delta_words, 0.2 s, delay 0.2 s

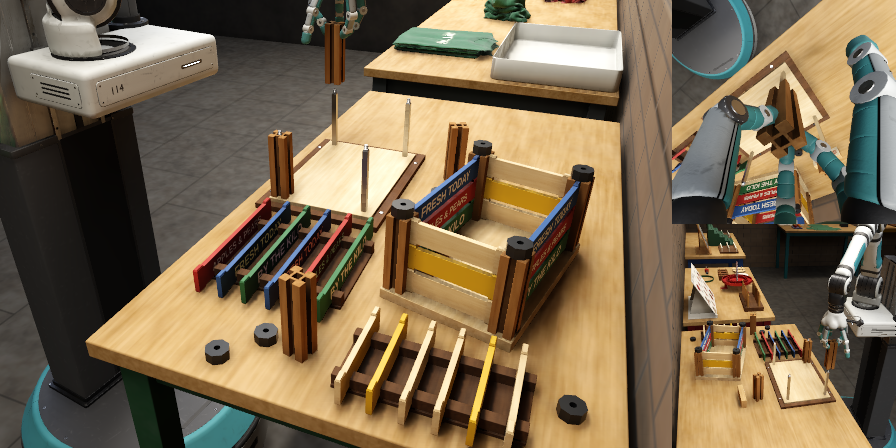R 2 281 1275, -1 100 1, 93 1 -38, 28, tips 0 -22 145, 90 -29 145, 10 19 144, -10 19 145, -90 -29 145. Base. Camera 558, 0 51 86, 100 0 0

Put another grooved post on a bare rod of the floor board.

R down 16 close 14t500521487i500500500m494485491r507485491l500500500 B500500500
